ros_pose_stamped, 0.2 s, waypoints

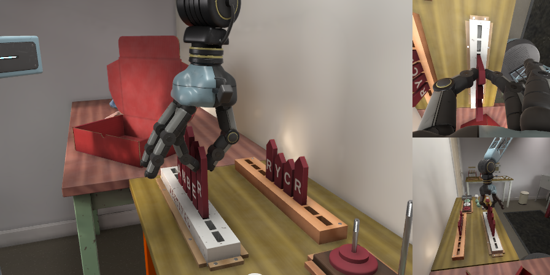R 561 280 147, -5 -6 -100, -63 -77 8, 5, tips 0 -16 175, 30 99 175, 0 12 178, -30 97 176. Base. Camera 933 -273 385, -52 80 -28, 84 54 -3
pose: {position: {x: 0.5613, y: 0.2798, z: 0.1474}, orientation: {x: 0.941, y: -0.337, z: -0.011, w: 0.038}}
gripper: {position: 0.0046}
thumb: {thumb_x: 0.0000, thumb_y: -0.0160, thumb_z: 0.1748}
index: {index_x: 0.0303, index_y: 0.0985, index_z: 0.1753}
middle: {middle_x: 0.0000, middle_y: 0.0119, middle_z: 0.1776}
ring: {ring_x: -0.0303, ring_y: 0.0972, ring_z: 0.1757}
base: {forward: 0.0000, left: 0.0000, turn_left: 0.000}

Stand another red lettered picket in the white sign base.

pose: {position: {x: 0.5604, y: 0.2789, z: 0.1480}, orientation: {x: 0.941, y: -0.337, z: -0.012, w: 0.039}}
gripper: {position: 0.0000}
thumb: {thumb_x: 0.0000, thumb_y: 0.0110, thumb_z: 0.1605}
index: {index_x: 0.0303, index_y: 0.0984, index_z: 0.1754}
middle: {middle_x: 0.0000, middle_y: -0.0301, middle_z: 0.1510}
ring: {ring_x: -0.0303, ring_y: 0.0977, ring_z: 0.1754}
